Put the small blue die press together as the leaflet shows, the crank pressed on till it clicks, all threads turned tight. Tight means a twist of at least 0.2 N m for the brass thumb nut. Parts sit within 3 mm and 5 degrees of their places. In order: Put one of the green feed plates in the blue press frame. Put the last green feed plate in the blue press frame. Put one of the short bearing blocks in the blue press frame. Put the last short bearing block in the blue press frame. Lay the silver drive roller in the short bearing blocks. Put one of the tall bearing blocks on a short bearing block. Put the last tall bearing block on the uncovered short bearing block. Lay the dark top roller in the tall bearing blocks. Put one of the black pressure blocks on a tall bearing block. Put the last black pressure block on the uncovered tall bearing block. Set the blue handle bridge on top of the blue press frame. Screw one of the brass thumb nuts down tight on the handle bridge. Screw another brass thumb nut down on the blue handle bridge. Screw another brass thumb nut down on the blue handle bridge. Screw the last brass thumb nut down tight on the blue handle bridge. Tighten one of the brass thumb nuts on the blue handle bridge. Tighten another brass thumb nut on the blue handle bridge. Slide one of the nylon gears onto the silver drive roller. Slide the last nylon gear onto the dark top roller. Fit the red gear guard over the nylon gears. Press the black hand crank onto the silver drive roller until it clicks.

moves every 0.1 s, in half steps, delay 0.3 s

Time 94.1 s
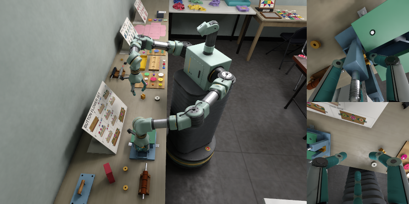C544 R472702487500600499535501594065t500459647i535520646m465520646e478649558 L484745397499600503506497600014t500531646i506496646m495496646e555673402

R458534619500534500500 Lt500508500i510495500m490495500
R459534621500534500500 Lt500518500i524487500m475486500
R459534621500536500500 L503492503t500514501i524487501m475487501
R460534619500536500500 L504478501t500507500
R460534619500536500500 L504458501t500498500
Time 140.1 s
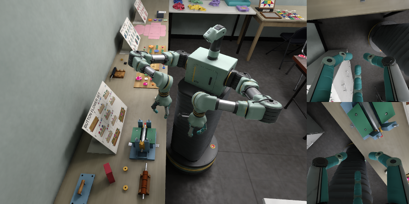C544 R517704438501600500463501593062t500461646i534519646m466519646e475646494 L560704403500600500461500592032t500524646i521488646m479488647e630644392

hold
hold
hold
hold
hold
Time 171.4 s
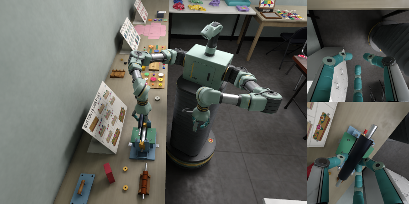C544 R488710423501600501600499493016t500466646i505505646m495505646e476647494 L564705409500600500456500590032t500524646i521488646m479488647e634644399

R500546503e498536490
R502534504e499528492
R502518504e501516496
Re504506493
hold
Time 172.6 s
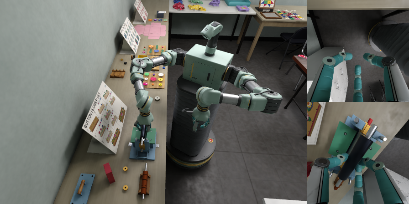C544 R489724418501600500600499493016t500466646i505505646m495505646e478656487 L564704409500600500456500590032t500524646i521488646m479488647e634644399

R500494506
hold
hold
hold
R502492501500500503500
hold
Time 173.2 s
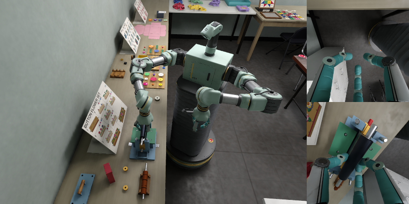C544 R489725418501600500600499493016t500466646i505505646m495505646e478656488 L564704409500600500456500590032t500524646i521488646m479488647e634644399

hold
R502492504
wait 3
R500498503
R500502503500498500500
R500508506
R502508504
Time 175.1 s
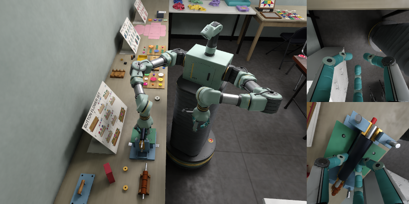C544 R489733418500600501600500494016t500466646i505505646m495505646e477661487 L564704409500600500456500590032t500524646i521488646m479488647e634644399

Rt500508498i492495495m509494495
Rt500499500i501500500m499500500
Rt500498500i502501500m498501500
Rt500497500i502501500m497501500
Rt500497499i503502499m497502499
Rt500488500i519510500m481509499
Rt500486500i527514500m472514499
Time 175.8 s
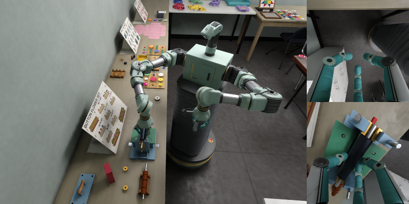C544 R489733418500600500600500494022t500463647i508507646m493507647e478661487 L564704409500600500456500590032t500524646i521488646m479488647e634644399

R502498504t500491500i523511500m476512500
Rt500499500i513506500m486507500
Rt500505500
Rt500506500
R500496503t500507500
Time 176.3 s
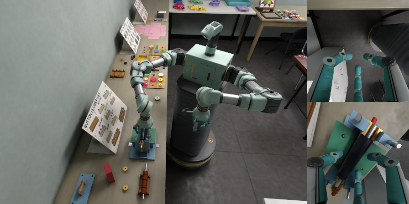C544 R489733418500600501600500494067t500450646i532519646m467519646e478661487 L564704409500600500456500590032t500524646i521488646m479488647e634644399

Rt500507500
hold
hold
R500494503
R502474504
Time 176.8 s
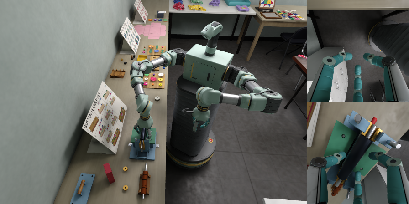C544 R489733418500600501600500494063t500459647i533520646m466520646e478661487 L564704409500600500456500590032t500524646i521488646m479488647e634644399

R500448506500502500500
R494418516500508500500
R481404534500516500500
R462416562500532500500
R444442589500546500500
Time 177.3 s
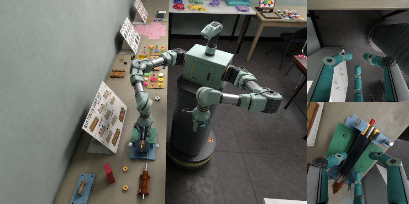C544 R488726419500600501600500493062t500461647i533520646m466520646e477657488 L564704409500600500456500590032t500524646i521488646m479488647e634644399

R431466607500556500500
R429476613501558498500
R429480613501560498500
R430482614501560498500
R429480613500560500500
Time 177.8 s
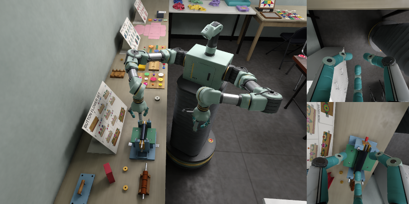C544 R478713435500600500593500464062t500461647i533520646m466520646e470649502 L564704409500600500456500590032t500524646i521488646m479488647e634644399

R430480614502558501500
R430480611502558501500
R430482611502558501500
R430482611500560500500
R430480611500560500500
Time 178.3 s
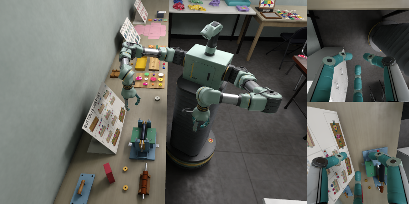C544 R460709462500600500564500423062t500461647i533520646m466520646e459650533 L564704409500600500456500590032t500524646i521488646m479488647e634644399

R432480613500560500500
R432480613502560501500e506506585
R432480613502560501500
R431480610503558500500
R431480610502558501500
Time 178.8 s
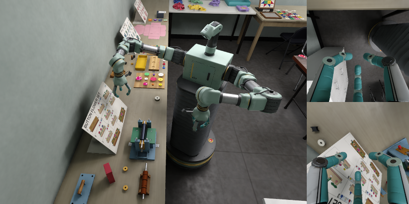C544 R443706487500600499523499403062t500461647i533520646m466520646e458652557 L564704409500600500456500590032t500524646i521488646m479488647e634644399

R431482610502558501500
R431488610502558501500
R434498607500558500500
R438514600502554501500
R446532590502548501500
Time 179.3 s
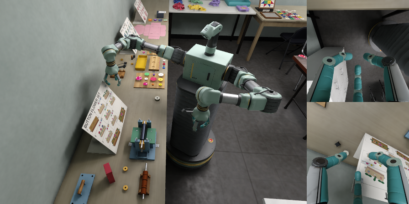C544 R429702509500600500482500402062t500461647i534520646m466520646e460655570 L564704409500600500456500590032t500524646i521488646m479488647e634644399

R456552576502538501500
R466568558502530501500
R476578540502522501500
R485582527502514501500
R494582516500508500500
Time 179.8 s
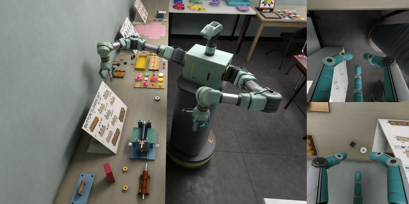C544 R415711531501600500446500416062t500461647i534520646m466520646e463664581 L564704409500600500456500590032t500524646i521488646m479488647e634644399

R499582510
R502580504499502502500
R504578501
R503578500
R503574500
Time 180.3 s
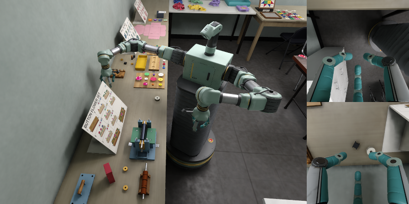C544 R412730534501600501440501420062t500461647i534519646m466520646e463669583 L564704409500600500456500590032t500524646i521488646m479488647e634644399

R503562500
R504544501
R504524501
hold
hold
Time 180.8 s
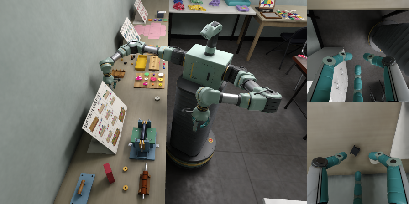C544 R412746534500600500440500420062t500461647i534519646m466520646e463672582 L564704409500600500456500590032t500524646i521488646m479488647e634644399

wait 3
R503496500
hold
hold
Ri493496502m507496502
hold
Ri492495502m507495502
Ri490494500m510494500
Ri489494499m511494499
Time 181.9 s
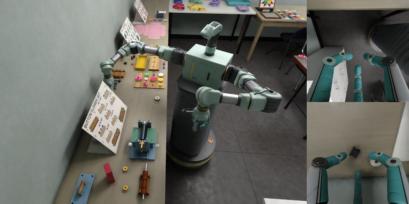C544 R412748534500600500440500420061t500461647i533519647m467519647e463672582 L564704409500600500456500590032t500524646i521488646m479488647e634644399

Ri489494498m511494498
hold
hold
hold
R503514500m501499500
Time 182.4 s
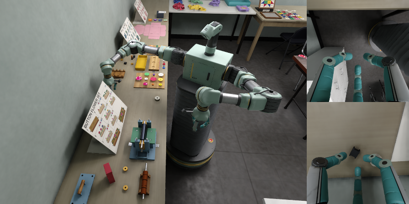C544 R412748534500600500440500420037t500461647i517510647m482511647e463672582 L564704409500600500456500590032t500524646i521488646m479488647e634644399

R503534500
R504548501
R503546500
R503534500
R503520500
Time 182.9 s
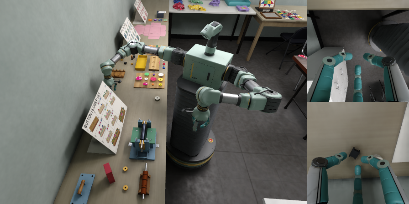C544 R412752534500600500440500420033t500461646i515509647m485509647e462673580 L564704409500600500456500590032t500524646i521488646m479488647e634644399

R504508501
hold
hold
hold
Rt500504500i496498500m504498500
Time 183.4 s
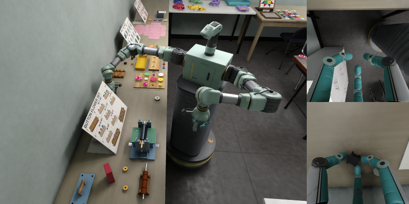C544 R413758534500600500440500420033t500461646i515509647m485509647e461674579 L564704409500600500456500590032t500524646i521488646m479488647e634644399

Rt500505500i496497500
Ri496497500m505497500
Rt500505500i495497500m505497500
Rt500505500i495497500m505497500
Rt500505500i495497500m505497500
Rt500499500i499499499m505497499
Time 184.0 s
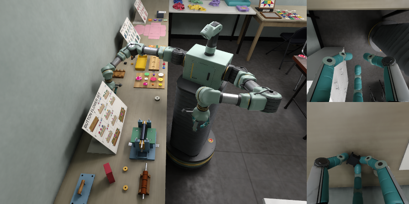C544 R413758534500600500440500420024t500466646i511506647m489506647e461674579 L564704409500600500456500590032t500524646i521488646m479488647e634644399

Rt500502499i496498498m503498498
Rt500506498i493495495m506495495
Rt500511497i489493493m510494493
Ri489493493m511493493
Ri490494494
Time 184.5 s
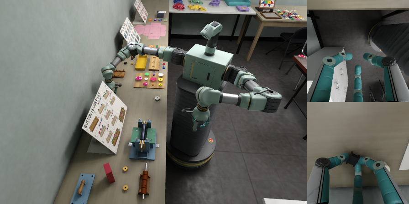C544 R413758534500600500440500420017t500467647i507504647m493504647e461674579 L564704409500600500456500590032t500524646i521488646m479488647e634644399

Rm510494494
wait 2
R503472500t500516495i483490488m517490488
R503446500t500525490i474485478m526485478
R503410500t500526488i472483475m528483475
R503388500t500526488i472483475m528483475
R503370500t500526488
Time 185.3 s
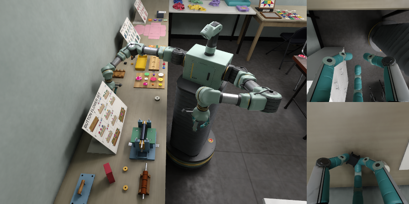C544 R413756534500600500440500420014t500469646i506504646m494504646e462673580 L564704409500600500456500590032t500524646i521488646m479488647e634644399

R504366498501498498500
R507366492501494498500
R512368484501486498500e494462482 Le496504499
R520372467503474500500
R529380451503460500500
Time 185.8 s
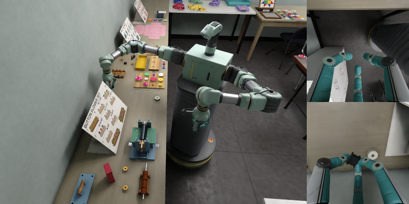C544 R413731534500600500440500420013t500470646i505504645m495504646e463669583 L564704409500600500456500590032t500524646i521488646m479488647e634644399

R541400435504446498500
R548424420504434498500
R553452411504426498500
R554474407504422498500
R555492405503422500500
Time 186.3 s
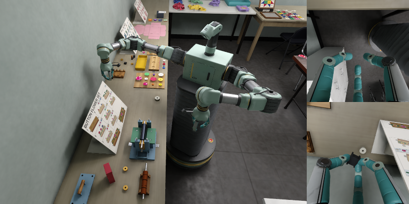C544 R417707526500600501459501409013t500470646i505504645m495504646e462662578 L564704409500600500456500590032t500524646i521488646m479488647e634645399

R555502405503422500500
R557508407503422500500
R556510408503422500500
R556510408502422501500
R555508405502422501500e497478424
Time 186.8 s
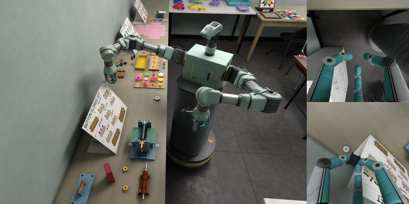C544 R428702505499600504517504402013t500470646i505504645m495504646e459654566 L564704409500600500456500590032t500524646i521488646m479488647e634645399

R555508405502422504500
R557510407502422504500
R556510408500422503500
R556510408500422503500
R556510408500422503500
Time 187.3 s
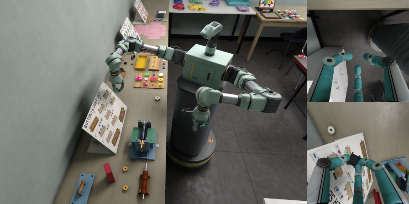C544 R440705484495600505570507429013t500470646i505504645m495504646e458650550 L564704409500600500456500590032t500524646i521488646m479488647e634645399

R556508408500422503500
R556508408500424503500
R554510407499424504500
R556510408499422504500
R554510410497422503500
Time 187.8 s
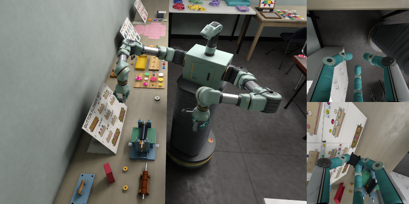C544 R453708461490600501599510488013t500470646i505504645m495504646e461647529 L564704409500600500456500590032t500524646i521488646m479488647e634645399

R554510410497422503500
R553510408497422503500
R553510408497422503500
R553508408496422502500
R554510410496422502500
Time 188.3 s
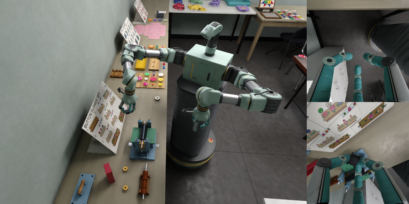C544 R465711440489599494588512546013t500470646i505504645m495504646e466648512 L564704409500600500456500590032t500524646i521488646m479488647e634645399

R554510410495422503500
R553510408495422503500
R550512411496424502500
R544522424496436502500
R534536442497450500500
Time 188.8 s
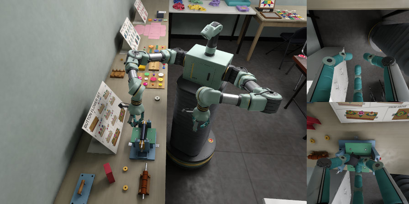C544 R477714419493599487545515588013t500470646i505504645m495504646e474650495 L564704409500600500456500590032t500524646i521488646m479488647e634644399

R520540467497470500500
R508536488
R502522501
hold
hold
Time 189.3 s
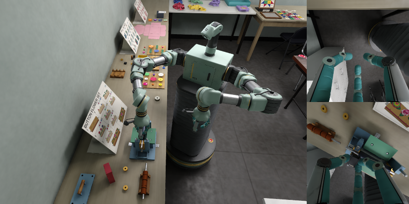C544 R485721404499599483507517598013t500470646i505504645m495504646e480657485 L564704409500600500456500590032t500524646i521488646m479488647e634644399

hold
hold
hold
hold
R499498504
hold
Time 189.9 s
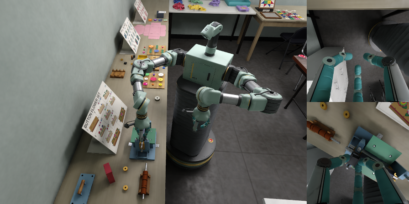C544 R485723404499599483507517598013t500470646i505504645m495504646e480657485 L564704409500600500456500590032t500524646i521488646m479488647e634644399

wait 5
R500498503497502500500
R499500504494504500500
R499502504496504502500
R502506504
R503506503
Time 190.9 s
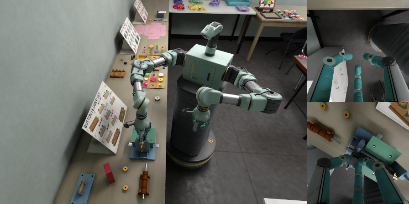C544 R484723404499598482507518598013t500470646i505504645m495504646e480658485 L564704409500600500456500590032t500524646i521488646m479488647e634645399

R502506501
R501504498
R500502497
R501500498503500500500
R501500498506500500500
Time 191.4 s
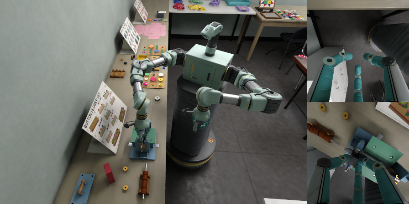C544 R484725404498598481508519598013t500470646i505504645m495504646e479659486 L564704409500600500456500590032t500524646i521488646m479488647e634645399

R500504497516500500500
R500506497523500498500
R501506498525500498500
R501508498520500499500
hold
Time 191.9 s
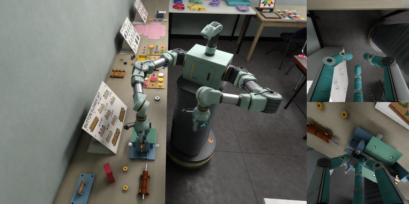C544 R484726404498599489508511599013t500471646i505505645m495505646e484659481 L564704409500600500456500590032t500524646i521488646m479488647e634644399

hold
hold
hold
hold
Rt500513495i485490489m515490489
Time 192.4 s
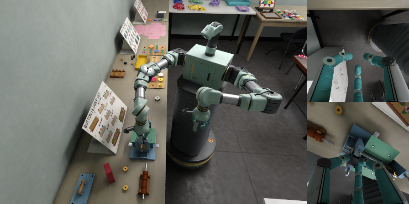C544 R484727403499600498508502600012t500471646i505505645m495505646e490660475 L564704409500600500456500590032t500524646i521488646m479488647e634645399

Rt500499500i499500500m501500500
Rt500498500i501501500m499501500
Rt500498500i502501500m498501500
Rt500497500i503501500m497501500
Rt500492500i510505500m489505500
Rt500484500i523512500m472514500
R502498504t500488500i524512500m468516499
Rt500495500i517509500m481510500
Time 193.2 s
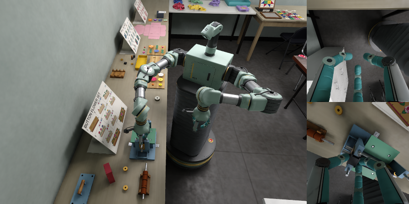C544 R484727403499600498508502600019t500467646i508507646m493507645e490660475 L564704409500600500456500590032t500524646i521488646m479488647e634645399

Rt500503500i508504500m494503500
Rt500506500m502499501
Rt500507500
R502496504t500506501
hold
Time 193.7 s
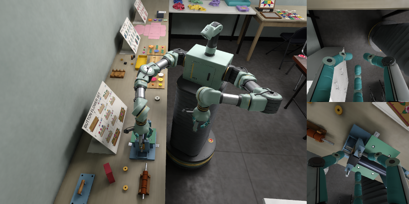C544 R484727403499600498508503600065t500455646i531519646m466520646e490660475 L564704409500600500456500590032t500524646i521488646m479488647e634644399

hold
hold
R500488506
R500472506
R500450503
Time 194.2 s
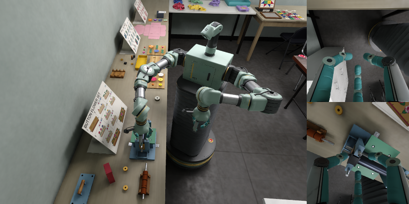C544 R484727403499600498508503600058t500463647i532519646m468519646e490660475 L564704409500600500456500590032t500524646i521488646m479488647e634644399

R500434503
R502422504
R502414504
R502420504
R502438504
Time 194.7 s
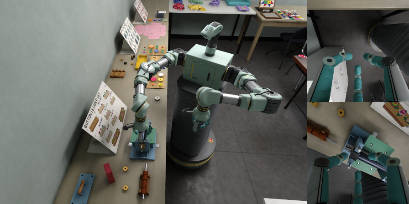C544 R484717403499600497508503600058t500463647i532519646m468519646e491654476 L564704409500600500456500590032t500524646i521488646m479488647e634644399

R503462505
hold
R502492504
hold
hold
